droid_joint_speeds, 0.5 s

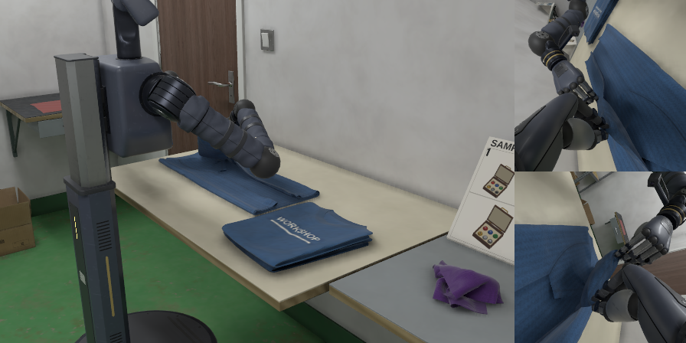R joints 47 20 -60 107 64 -59 -49, 453 98 902, 39 28 -88, -34 93 14, 0, tips 14 42 125, 20 52 126, 4 46 125, -13 47 122, -28 49 109. L joints 73 83 -83 133 90 -42 -46, 407 224 941, 37 3 -93, -8 100 0, 0, tips 14 -42 125, 21 -54 127, 5 -47 124, -12 -47 122, -28 -49 109. Torso joints 678. Base. Camera -634 -1620 1489, 55 77 -32, 81 -58 -2

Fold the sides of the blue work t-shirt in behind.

[0.11, -0.05, 0.05, -0.13, 0.11, -0.05, -0.06, 1.00, 0.000, 0.000, 0.000, 0.000, 0.000, 0.000, 0.000, 0.000, 0.000, 0.000, 0.000, 0.000, 0.000, 0.000, 0.000, 0.22, -0.14, 0.02, -0.19, 0.21, -0.17, -0.06, 1.00, 0.000, 0.000, 0.000, 0.000, 0.000, 0.000, 0.000, 0.000, 0.000, 0.000, 0.000, 0.000, 0.000, 0.000, 0.000, 0.000, 0.000, 0.000, 0.000]
